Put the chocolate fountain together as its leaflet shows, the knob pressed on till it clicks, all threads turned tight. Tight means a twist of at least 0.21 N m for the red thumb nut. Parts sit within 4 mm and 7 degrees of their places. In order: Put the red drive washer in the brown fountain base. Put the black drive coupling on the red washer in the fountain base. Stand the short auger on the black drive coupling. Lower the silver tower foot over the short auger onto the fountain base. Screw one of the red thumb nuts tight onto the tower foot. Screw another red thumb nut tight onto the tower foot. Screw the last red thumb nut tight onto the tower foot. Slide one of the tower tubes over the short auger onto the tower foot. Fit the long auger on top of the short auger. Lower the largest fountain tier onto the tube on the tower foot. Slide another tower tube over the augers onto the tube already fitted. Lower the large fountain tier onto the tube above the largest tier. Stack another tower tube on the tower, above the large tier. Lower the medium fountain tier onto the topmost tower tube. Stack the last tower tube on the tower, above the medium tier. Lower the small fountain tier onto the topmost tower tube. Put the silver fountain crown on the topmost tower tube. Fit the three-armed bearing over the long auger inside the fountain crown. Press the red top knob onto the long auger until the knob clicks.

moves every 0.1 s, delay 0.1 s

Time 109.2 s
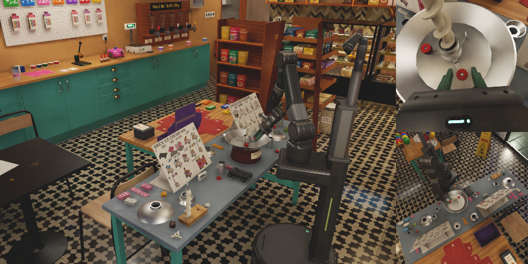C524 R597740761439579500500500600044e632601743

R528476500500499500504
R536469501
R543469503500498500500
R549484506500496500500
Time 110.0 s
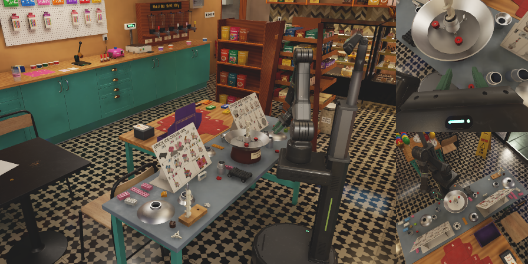C524 R631730765438578496493500600048e653596737

R526551514500497499500
R520547512500497499500
R514539510
R509528507501499499500
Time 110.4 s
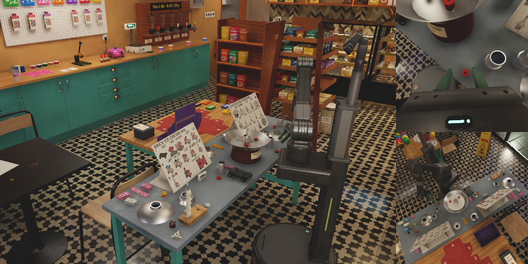C524 R643751772438578492487500599048e664614758

R505517504501499499500
R502507502
hold
hold
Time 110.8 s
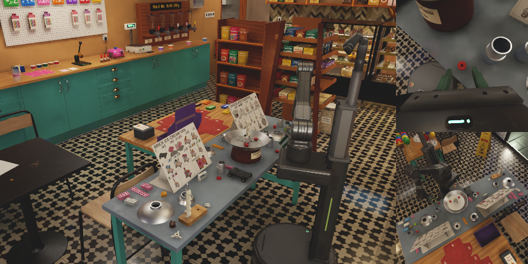C524 R646760774439579491486500599048e667622765

hold
R494504498
R489509497
R484516497
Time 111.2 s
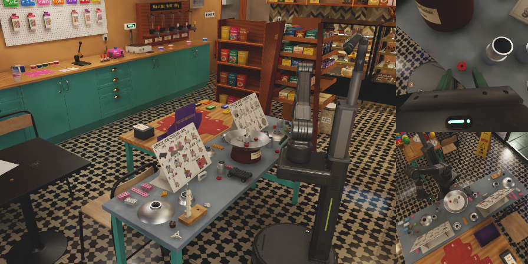C524 R645761774439579492486500599048e667622765

R483521496
R487520497
R493515498
R497508499
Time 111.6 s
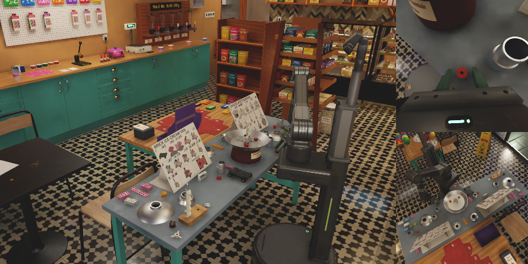C524 R639770773439579491486500599048e663629771

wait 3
R500500499500500500460
R500500499500500500460
R499499499500500500460
R499499499
